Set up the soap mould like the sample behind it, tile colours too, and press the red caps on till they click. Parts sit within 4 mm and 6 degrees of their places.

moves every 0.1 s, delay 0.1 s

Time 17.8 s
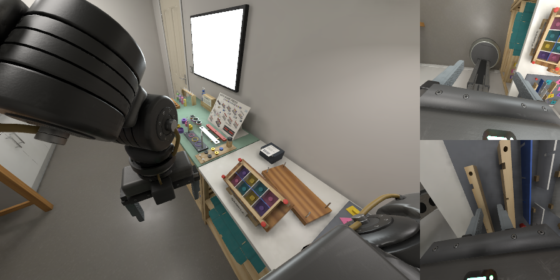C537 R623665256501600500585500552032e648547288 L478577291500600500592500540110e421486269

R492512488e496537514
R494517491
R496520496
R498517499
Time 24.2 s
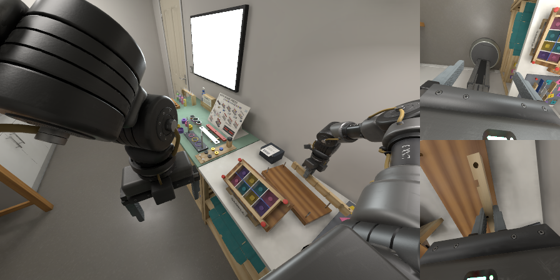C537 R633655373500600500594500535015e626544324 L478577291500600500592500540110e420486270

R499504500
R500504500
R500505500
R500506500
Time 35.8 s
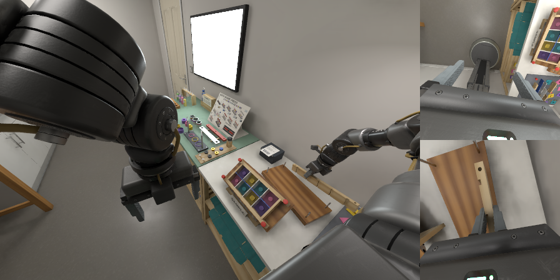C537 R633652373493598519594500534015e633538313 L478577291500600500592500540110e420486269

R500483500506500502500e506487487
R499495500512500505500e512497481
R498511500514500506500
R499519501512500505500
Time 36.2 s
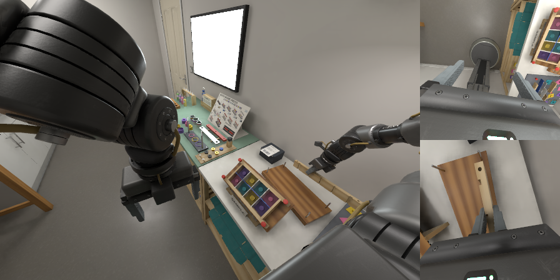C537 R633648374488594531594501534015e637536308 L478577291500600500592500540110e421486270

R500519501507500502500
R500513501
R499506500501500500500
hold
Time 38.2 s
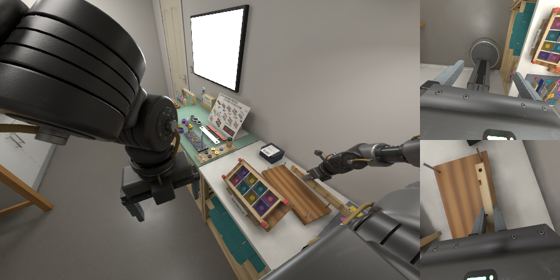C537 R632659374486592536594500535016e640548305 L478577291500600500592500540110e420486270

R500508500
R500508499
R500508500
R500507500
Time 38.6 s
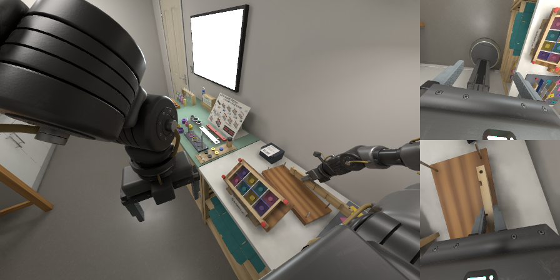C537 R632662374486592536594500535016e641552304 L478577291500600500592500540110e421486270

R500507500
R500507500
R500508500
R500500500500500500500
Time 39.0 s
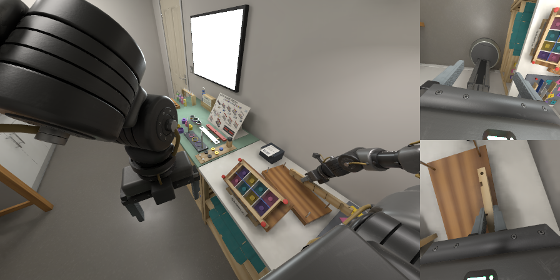C537 R632663374486592537594500535016e641554304 L478577291500600500592500540110e421486270

hold
hold
hold
hold
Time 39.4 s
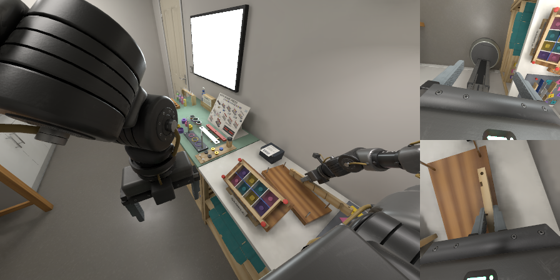C537 R632663374486592537594501535016e641553304 L478577291500600500592500540110e420486269

hold
hold
R500502500500500500500
R500504500
R500506499
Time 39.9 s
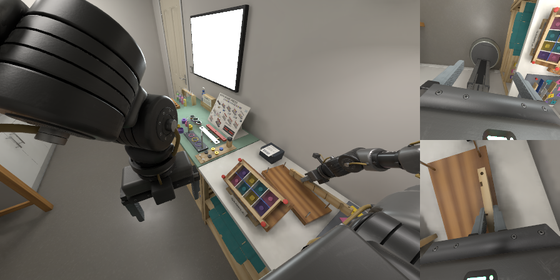C537 R632663374486592537594500535016e641554304 L478577291500600500592500540110e421486270

R500509499
R500511500
R501501500
hold
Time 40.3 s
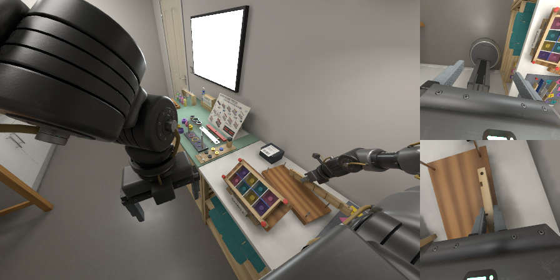C537 R633663375487592537594500535016e642555305 L478577292500600500592500540110e421486271

hold
hold
hold
hold
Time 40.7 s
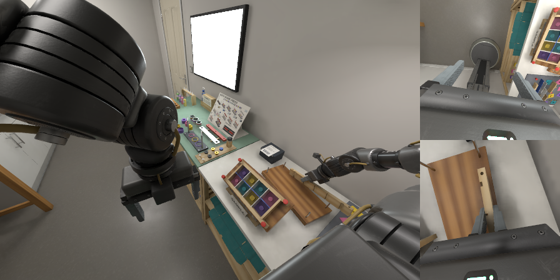C537 R633663374486592537594500535016e641553304 L478577291500600500592500540110e421486270

R499502499
R499504499
R499506499
R500508499
R500510499
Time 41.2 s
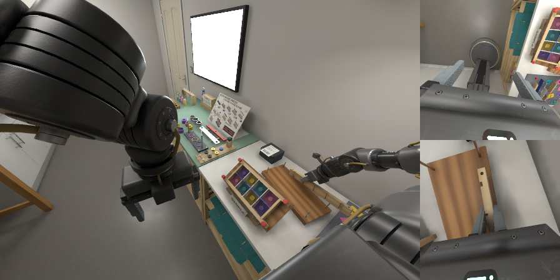C537 R633663375487592537594500535016e642554304 L478577291500600500592500540110e421486270

R500513499
R501501501
R500501500
hold
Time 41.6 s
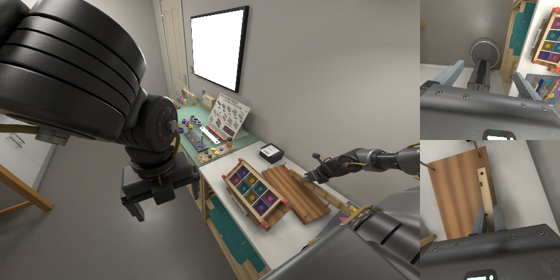C537 R633663375486592537594500534016e641554304 L478577291500600500592500540110e421486270

hold
R500501499
hold
R500500499
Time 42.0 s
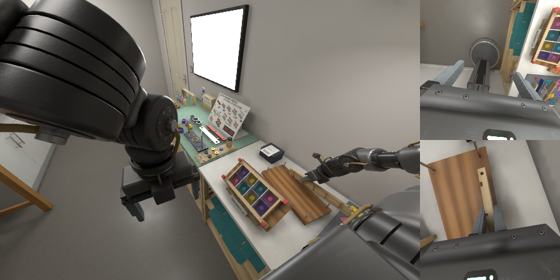C537 R632663374486592537594500535016e641554304 L478577291500600500592500540110e421486270

R500496499
R500490498
R499483499
R499479500
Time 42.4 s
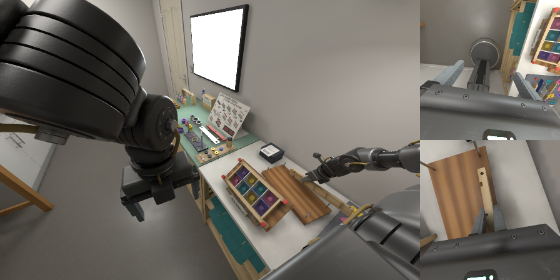C537 R632660374486592537594500534016e640549305 L478577291500600500592500540110e420486269

R499480500
R500483500
R500490500
hold
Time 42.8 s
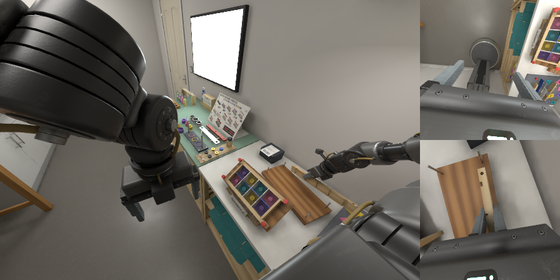C537 R632654374486592537594500534016e640543306 L478577291500600500592500540110e421486270

hold
hold
hold
R500493499
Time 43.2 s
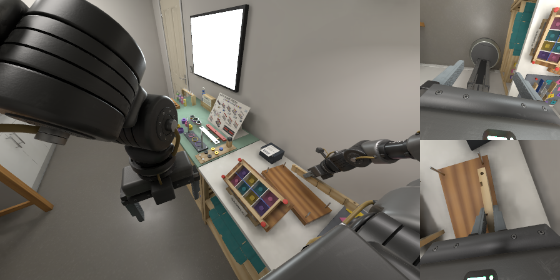C537 R632654374486592537594500535016e639543306 L478577291500600500592500540110e420486270

R500486499
R500477500
R499475500501500501500
R499483501507500503500
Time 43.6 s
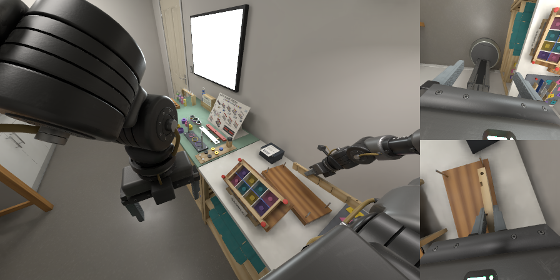C537 R632647374486592538594500534016e638536305 L478577291500600500592500540110e420486270

R499496501513500505500
R499511500514500505500
R500518501513500504500
R500519501
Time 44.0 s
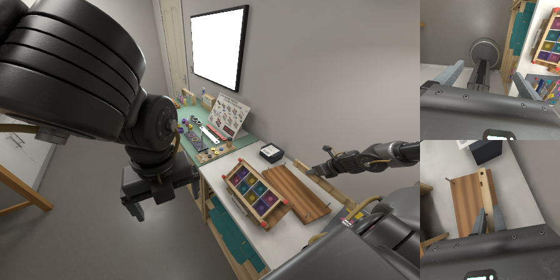C537 R632649375481583552594500535016e641539302 L478577291500600500592500540110e420486270

R500514501503500501500
R499506500
R499502499
R500499499500501500500
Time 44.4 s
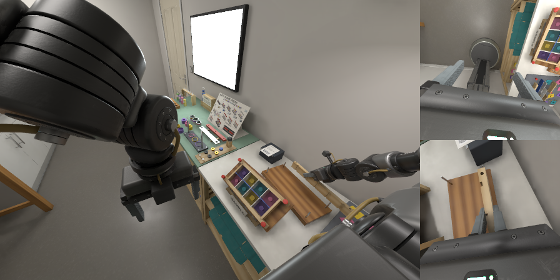C537 R632653375480581554594500535016e642543302 L478577291500600500592500540110e421486270

hold
hold
hold
R497500507
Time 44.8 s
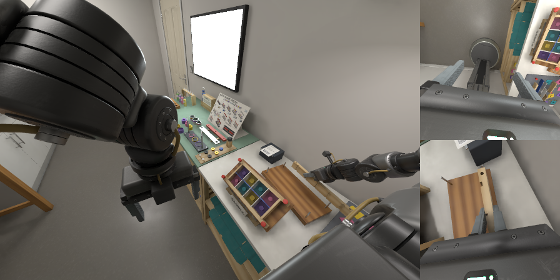C537 R632653375480581555594500534016e641543302 L478577291500600500592500540110e420486270

R493500515
R490500524
R489500528
R490500528
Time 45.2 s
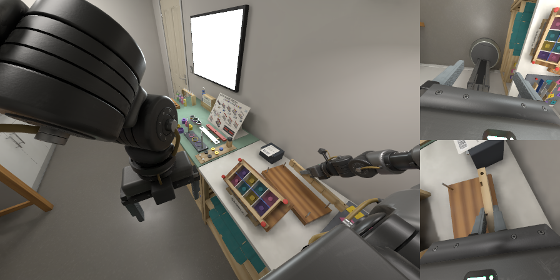C537 R629653382480581555594500534016e642549302 L478577291500600500592500540110e420486270

R491501522
R494500513
hold
hold
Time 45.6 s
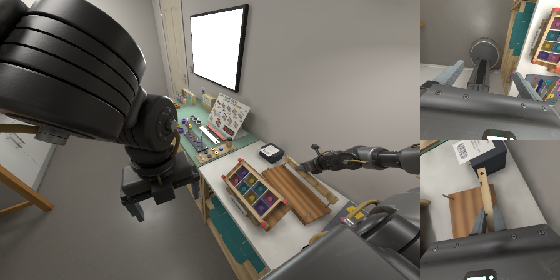C537 R627653389480581555594500534016e642555303 L478577291500600500592500540110e420486270

hold
hold
R500501500
R500503500
R500505500
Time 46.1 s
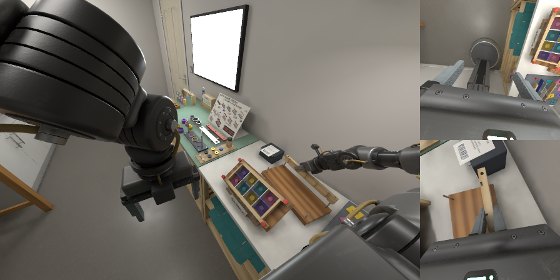C537 R627654389480581555594500534016e642555303 L478577291500600500592500540110e420486270

R500505499
R500505499
R500505499
R500504500
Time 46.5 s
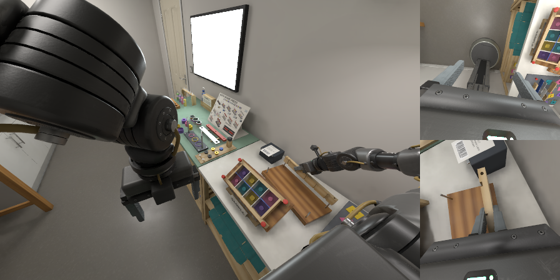C537 R627656389480581555594500534016e642558303 L478577291500600500592500540110e420486270

R500502500
hold
hold
R500501499
R500503499
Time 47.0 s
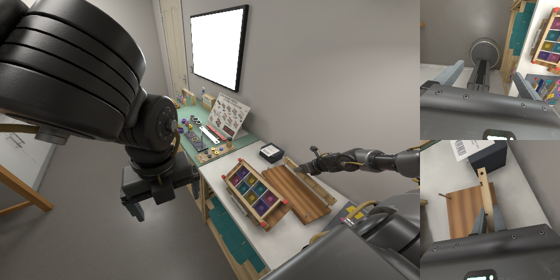C537 R627657389480581555594501534016e642558303 L478577291500600500592500540110e420486270

R500505499
R500505500
R500505500
R500505500
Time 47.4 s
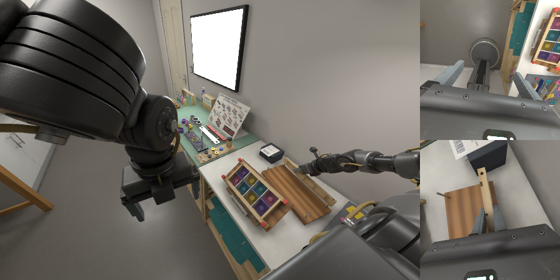C537 R627659389480581555594500534016e642560303 L478577291500600500592500540110e420486270

R500506500
R499506500
R500506500
R500505500
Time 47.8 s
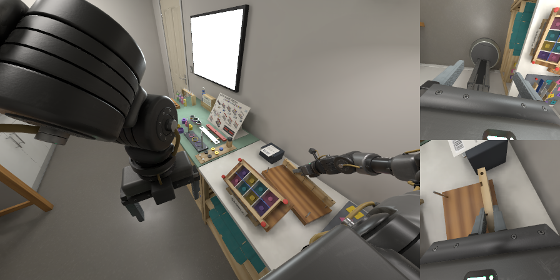C537 R627661389480581554594500534016e641563303 L478577291500600500592500540110e420486270

R500505499
R500505499
R500506500
R500506500
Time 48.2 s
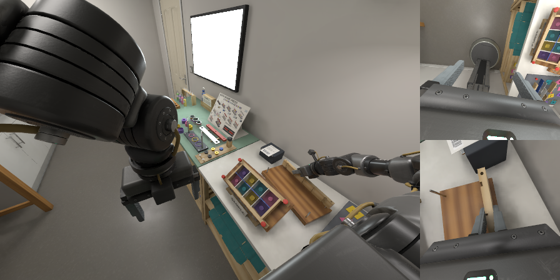C537 R627664389480581555594500534016e641565303 L478577291500600500592500540110e420486270

R500506500
R500506499
R500506499
R500505500
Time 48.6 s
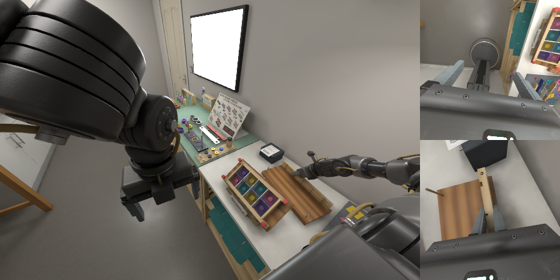C537 R627666389480581555594500534016e641568302 L478577291500600500592500540110e420486270

R500505500
R500505500
R500505499
hold
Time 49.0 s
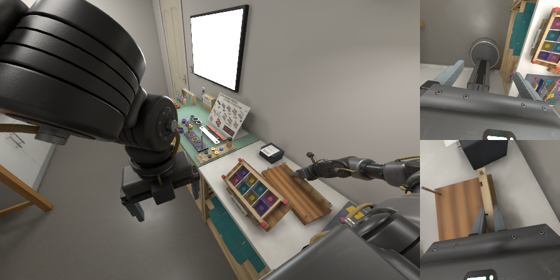C537 R627667389480581555594500534016e641570303 L478577291500600500592500540110e421486270

R500500500
hold
hold
hold
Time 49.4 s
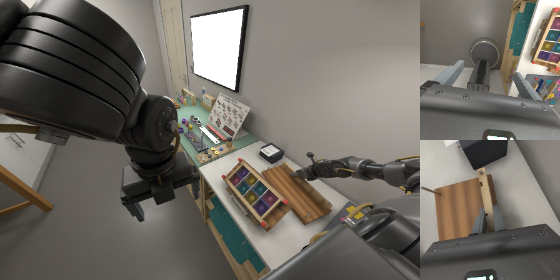C537 R627667389480581555594500534016e641569302 L478577291500600500592500540110e420486270

hold
hold
R500501500500500500511
R500501499
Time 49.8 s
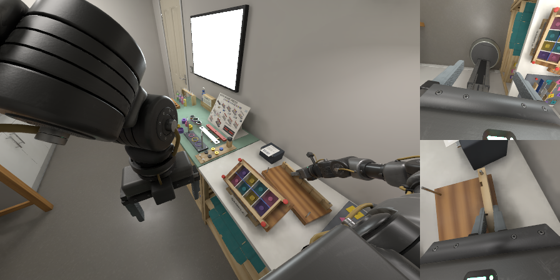C537 R627667389480581555594500534021e641569303 L478577291500600500592500540110e420486270

hold
hold
R500499500
R500497500498500499500
R500495499495500498500
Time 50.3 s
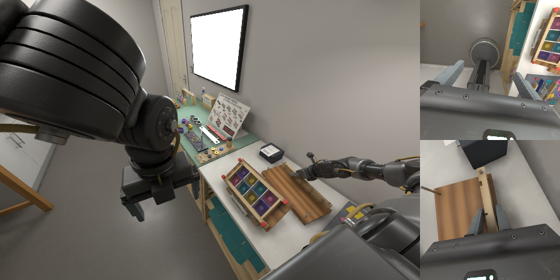C537 R627668388480581555594500534027e641569303 L478577291500600500592500540110e420486270

R500491498490500496500
R501488497486500494500
R502485497483500493500
R502484495481500493500
